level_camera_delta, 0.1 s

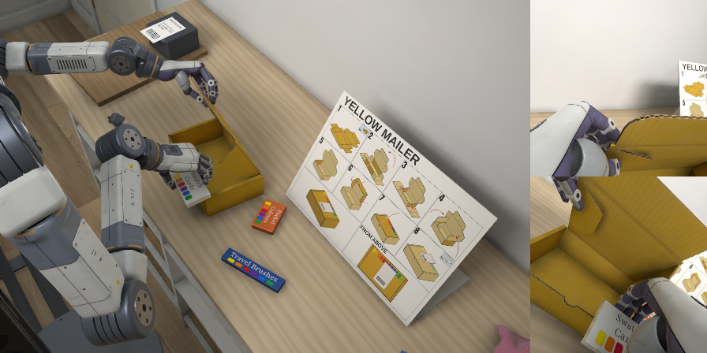R -175 937 779, 10 99 5, 87 -11 48, 53, tips 16 11 124, 21 79 125, 4 79 125, -13 79 121, -27 75 109. L -134 878 973, 56 63 -53, -78 19 -60, 0, tips 2 -40 122, 21 -50 123, 4 -55 125, -13 -60 122, -27 -52 110. Base. Camera 1907, 0 77 64, 100 0 0

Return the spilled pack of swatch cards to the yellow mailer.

R486502543501500499486t499519498i500489498m500495499r500498500l500500500 L500499500500500500500t509478491i499507497m500511494r500504499l500500500 B500500500
